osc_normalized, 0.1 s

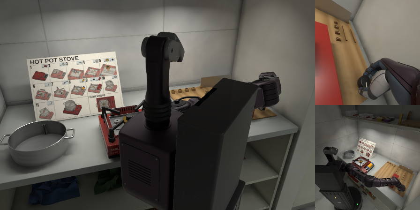R -80 -758 44, 1 0 -100, -4 -100 0, 26, tips 12 18 104, 20 57 105, 5 57 105, -8 35 49, -18 34 45. Base. Camera -246 460 643, 47 -74 -47, -84 -54 1

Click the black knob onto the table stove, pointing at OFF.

[-0.002, -0.001, 0.007, 0.000, 0.000, 0.000, 0.73, 0.005, 0.017, -0.007, 0.000, 0.000, 0.000, 0.000, -0.007, -0.007, 0.000, -0.004, 0.006, 0.000, 0.000, 0.000, 0.000, 0.000, 0.000]
